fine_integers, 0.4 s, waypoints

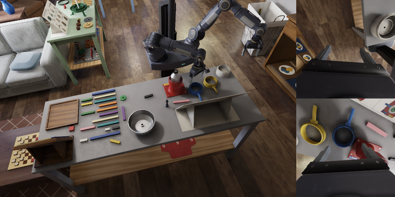R 480 49 137, 0 0 -100, 42 -91 0, 103. L 360 548 153, 0 0 -100, -35 -94 0, 95. Base. Camera 1367 -424 1151, -62 6 -78, 21 98 -8
48013,4943,13701,30637,6820,-24,10329,36031,54798,15295,30890,-5581,55,9460,0,0,0

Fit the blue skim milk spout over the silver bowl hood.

48383,6092,7664,29562,10583,33,10329,35988,54790,15329,30918,-5593,42,9460,-1,13,0
